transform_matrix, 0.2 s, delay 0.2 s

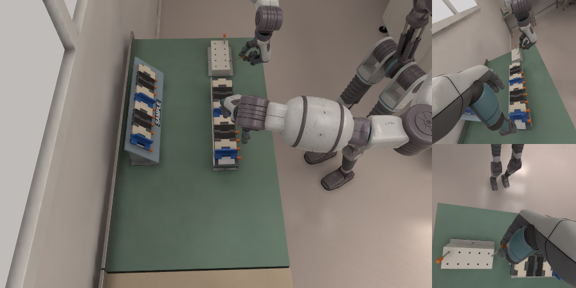R 570 -248 143, 48 -54 -69, -45 52 -72, 0, tips 22 43 153, 25 69 155, 8 56 79. L 800 126 268, 0 0 -100, 3 100 0, 94, tips 21 0 153, 30 -115 155, 6 -115 155. Base. Camera 1166 728 1282, -23 -47 -85, -91 42 1
right matrix: -0.751 -0.448 0.484 0.570 -0.660 0.524 -0.539 -0.248 -0.012 -0.724 -0.690 0.143; gripper: 0.000; thumb: 0.022 0.043 0.153; index: 0.025 0.069 0.155; middle: 0.008 0.056 0.079
left matrix: -1.000 0.028 -0.001 0.800 0.028 1.000 0.002 0.126 0.001 0.002 -1.000 0.268; gripper: 0.094; thumb: 0.021 0.000 0.153; index: 0.030 -0.115 0.155; middle: 0.006 -0.115 0.155
base: 0.000 0.000 0.000

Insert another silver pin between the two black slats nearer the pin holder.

right matrix: -0.627 -0.357 0.693 0.557 -0.779 0.310 -0.545 -0.177 -0.020 -0.881 -0.472 0.135; thumb: 0.025 0.057 0.149; index: 0.027 0.055 0.149; middle: 0.008 0.055 0.080
left matrix: -1.000 0.026 0.000 0.801 0.026 1.000 0.000 0.126 0.000 0.000 -1.000 0.268; gripper: 0.095; middle: 0.006 -0.116 0.155
